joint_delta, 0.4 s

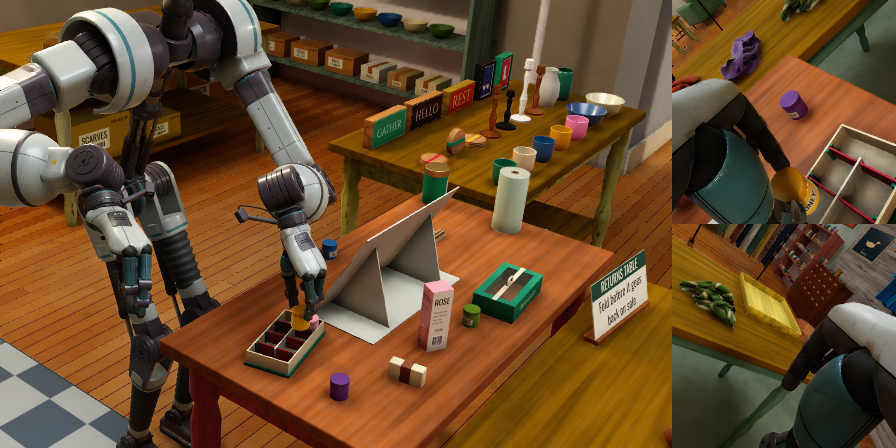R joints -12 77 32 121 34 -62 54, 614 -608 253, 27 -21 -94, 88 -35 33, 30, tips 21 23 153, 22 93 155, 8 54 93. L joints 61 0 -53 95 9 -90 41, 688 -229 100, 3 -1 -100, -96 28 -3, 19, tips 22 -30 153, 23 -83 155, 9 -55 79. Torso joints 509. Base. Camera 1599 -1420 1039, -52 73 -44, 80 60 6

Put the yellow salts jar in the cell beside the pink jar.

R500500500500500500500501t500499500i500500500m500500500 L494492501477494496511485t502488498i501510498m500499500 B500500500
